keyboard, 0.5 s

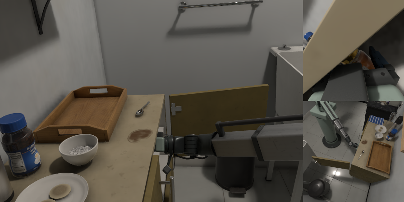R -117 536 834, -99 -2 12, 9 56 82, 94. Camera 1277, -3 41 91, 100 8 0

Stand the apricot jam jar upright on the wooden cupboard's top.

> a3 f3 s4 i12 l3
